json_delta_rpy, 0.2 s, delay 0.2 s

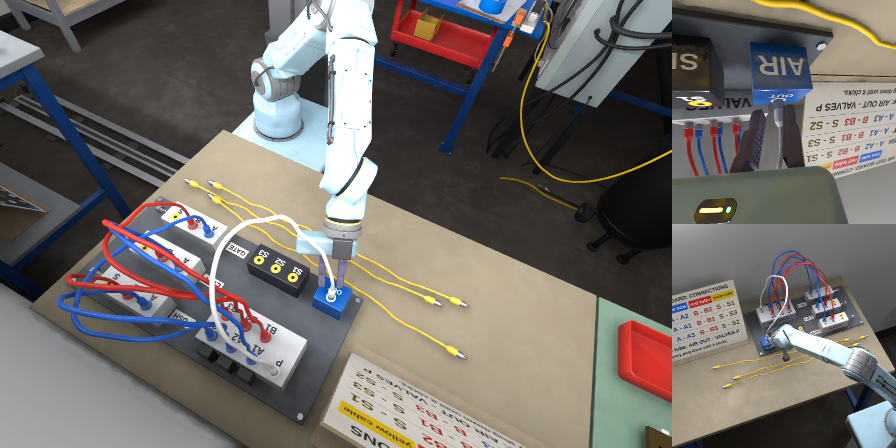R 564 433 84, 57 25 -78, -41 91 -1, 21. Camera 833 500 665, -54 -17 -82, -43 90 9

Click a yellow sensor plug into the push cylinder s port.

{"arm": {"position": {"x": -20.2, "y": -13.5, "z": 11.4}, "rotation": {"roll": -4.8, "pitch": 2.1, "yaw": 3.1}, "grip": 0.37}}
